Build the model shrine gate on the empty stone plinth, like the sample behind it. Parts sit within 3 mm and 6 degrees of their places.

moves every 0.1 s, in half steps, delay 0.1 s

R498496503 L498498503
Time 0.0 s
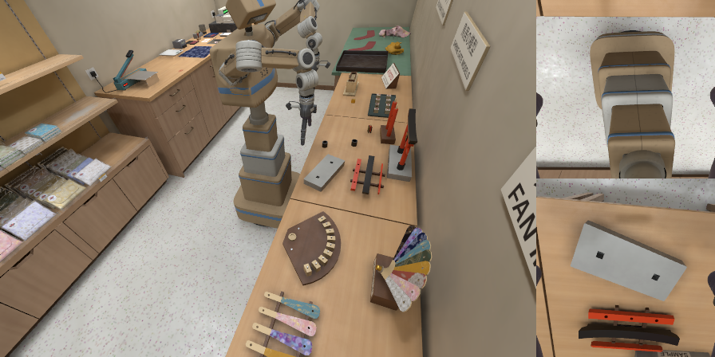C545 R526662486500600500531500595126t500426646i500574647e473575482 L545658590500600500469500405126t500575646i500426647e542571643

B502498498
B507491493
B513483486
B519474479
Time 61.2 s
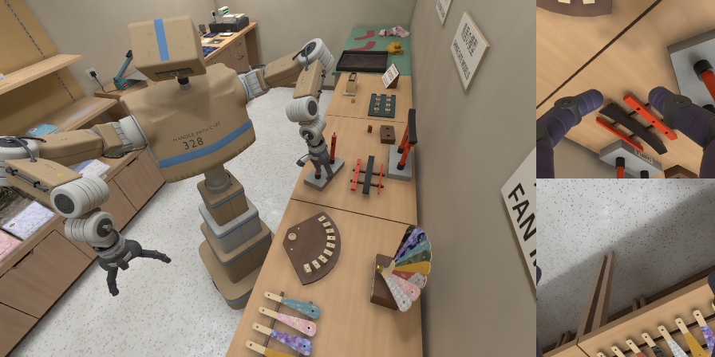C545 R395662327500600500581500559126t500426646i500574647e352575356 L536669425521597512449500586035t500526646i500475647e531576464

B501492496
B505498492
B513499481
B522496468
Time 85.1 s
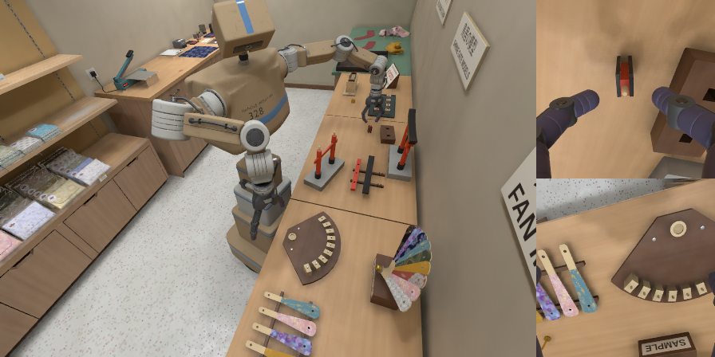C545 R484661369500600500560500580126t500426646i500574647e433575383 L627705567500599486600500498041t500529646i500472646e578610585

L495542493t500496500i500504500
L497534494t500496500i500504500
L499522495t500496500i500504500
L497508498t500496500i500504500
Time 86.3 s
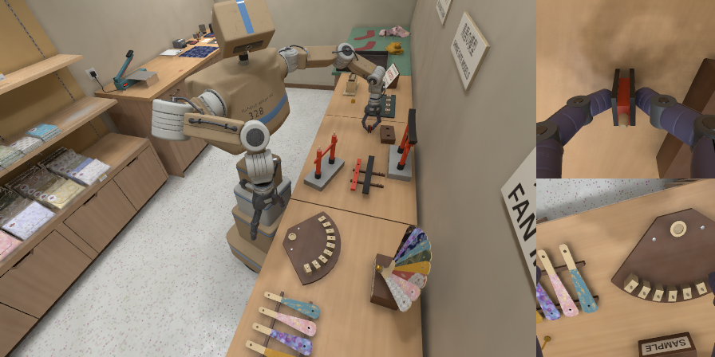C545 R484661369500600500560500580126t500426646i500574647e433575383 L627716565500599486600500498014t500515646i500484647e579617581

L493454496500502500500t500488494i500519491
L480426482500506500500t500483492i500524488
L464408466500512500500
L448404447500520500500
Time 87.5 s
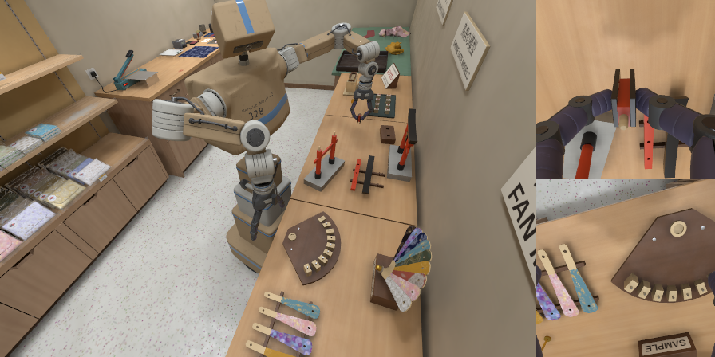C545 R484662369500600500560500580126t500426646i500574647e434575383 L596676531496599487591498459010t500513645i500486645e576594587

L415442412500530504500e505444427
L415442412499526502500e499440421
L416444413499518502500e496448419
L415446414498510503500e491458416
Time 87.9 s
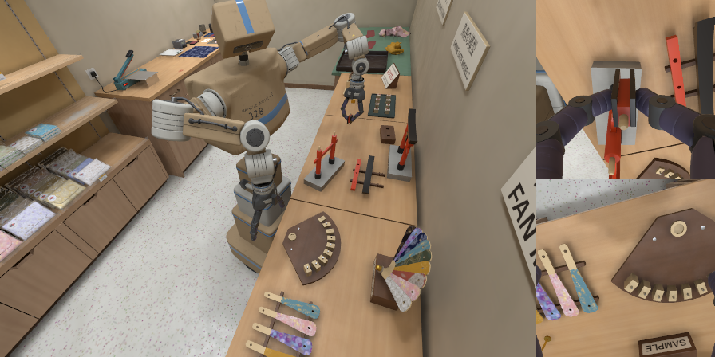C545 R484662369500600500560500580126t500426646i500574647e433575383 L578664512493599489580499441010t500513645i500486645e577582572

L415450414e485462413
L417466415499502502500
L421486417
L435518433
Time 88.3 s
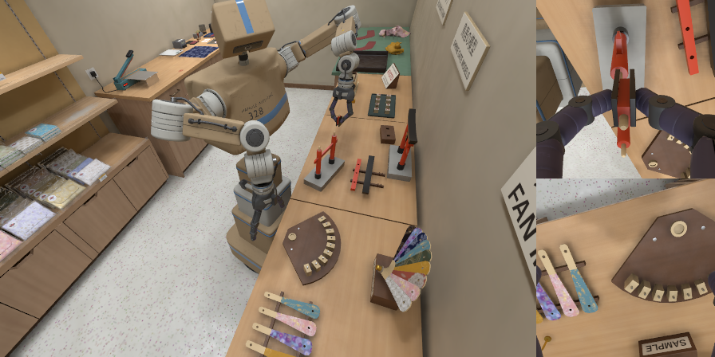C545 R484662369500600500560500580126t500426646i500574647e433575383 L561655493492599489578499437010t500513645i500486645e574573554

L450546451499500502500
L469568470
L481578485
L491566495
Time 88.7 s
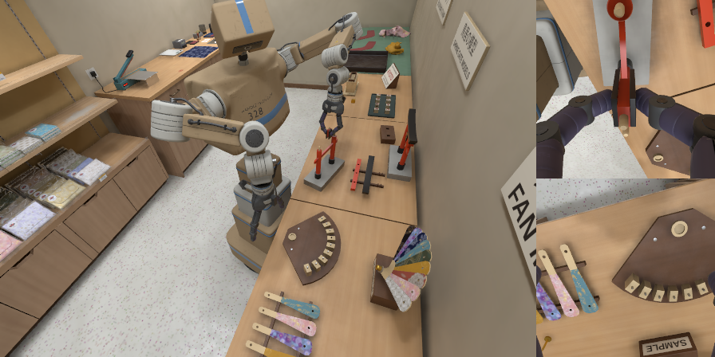C545 R484662369500600500560500580126t500426646i500574647e433575383 L549664481492599490577500437010t500513645i500486645e572578538

L497542501
L498520503
hold
hold
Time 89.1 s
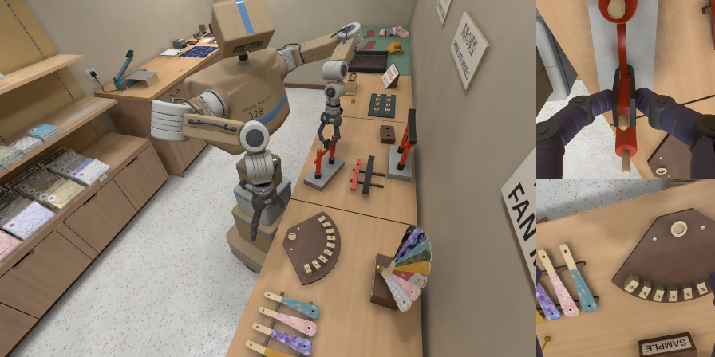C545 R484662369500600500560500580126t500426646i500574647e433575383 L548674480491599490577500437010t500513645i500486645e574585534

L501496503
hold
L501502503501500503500
L501506505504500505500
L501506505
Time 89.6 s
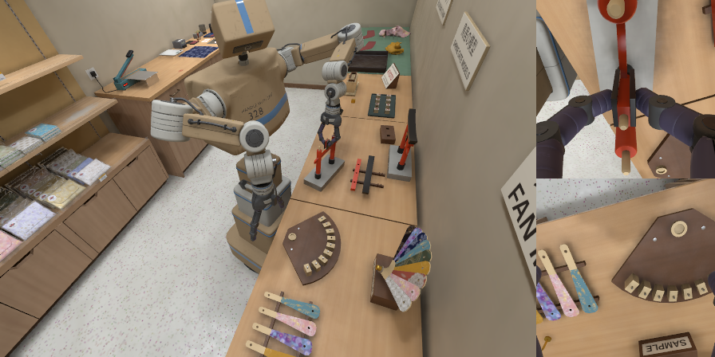C545 R484662369500600500560500580126t500426646i500574647e433575383 L548675480491599490577501437010t500513645i500486645e574585534

hold
L499502502
L498506503
L498508503
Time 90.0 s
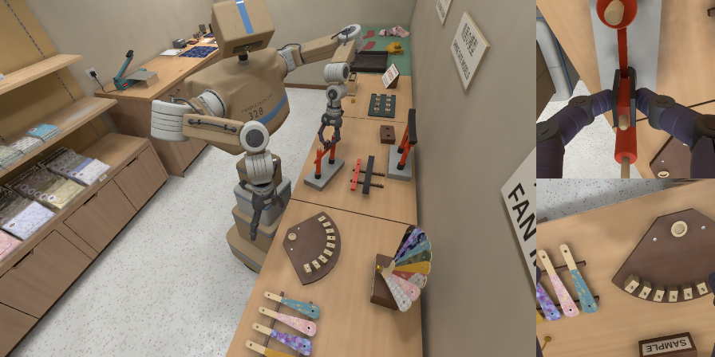C545 R484662369500600500560500580126t500426646i500574647e433575383 L549676480489599491577503437010t500513645i500486645e574586534

L500510504
L500498504
hold
hold
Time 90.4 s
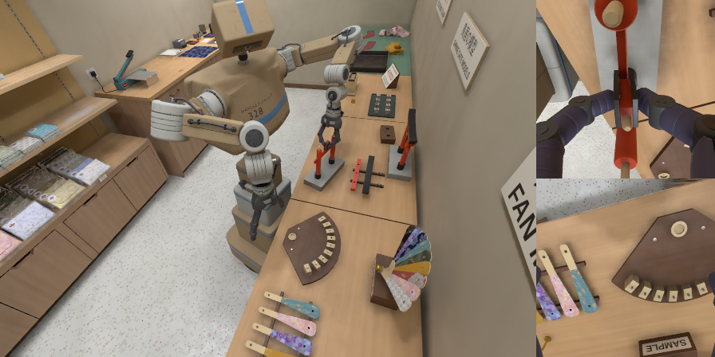C545 R484662369500600500560500580126t500426646i500574647e433575383 L549677481489599491577503437010t500513645i500487645e574587534

hold
hold
hold
L501494503
L501492503
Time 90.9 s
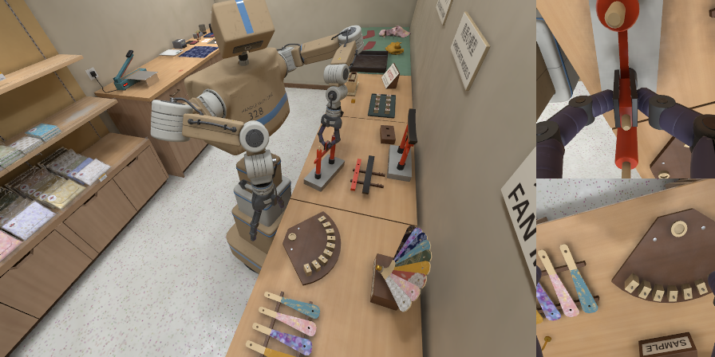C545 R484662369500600500560500580126t500426646i500574647e433575383 L549677481489599491577503437010t500513645i500487645e574587534

L498490503497500498500
L495490504494500494500
L495494504494500494500
L498502503
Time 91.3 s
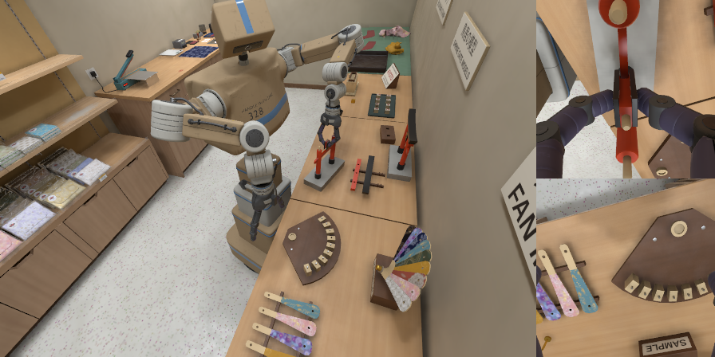C545 R484662369500600500560500580126t500426646i500574647e433575383 L548675481492599489577499437010t500513645i500487645e574586534

L500502504500500500500i500521490
L501500503
hold
hold
